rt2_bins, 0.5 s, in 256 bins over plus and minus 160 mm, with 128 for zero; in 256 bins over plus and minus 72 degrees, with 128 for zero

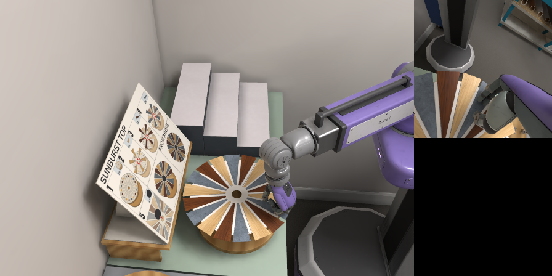R 479 285 152, 45 -17 -88, -82 30 -48, 20, tips 15 29 122, 23 64 122, 6 65 122, -8 32 79, -18 32 71. Base. Camera 544 1002 1109, 12 -71 -69, -99 -12 -4

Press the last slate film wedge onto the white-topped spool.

0 128 128 148 128 128 128 193 128 128 128 128 128 128 128 128 128 128 128 128 128 128 128 128 128 128
